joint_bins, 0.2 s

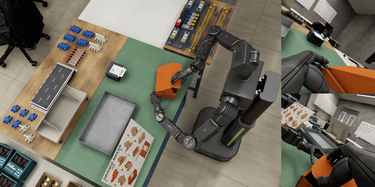R joints 62 40 -84 131 21 -56 73, 424 30 170, 13 38 -92, 81 49 32, 50, tips 15 16 105, 18 76 105, 3 82 106, -11 80 102, -23 78 91. L joints 27 43 -50 81 -28 28 156, 539 121 78, -5 -98 -18, -100 5 1, 79, tips 12 11 103, 19 -85 106, 9 -76 106, -5 -73 105, -24 -88 86. Torso joints 783. Base. Camera 213 857 1853, 23 -35 -91, -92 -39 -8

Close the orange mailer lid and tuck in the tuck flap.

133 130 132 138 135 119 129 162 127 125 128 128 128 128 128 126 128 128 127 128 128 128 128 128 128 128 128 128 128 128 242 128 128 128 128 128 128 128 124 129 127 121 127 128 128 128 128 128 128 128
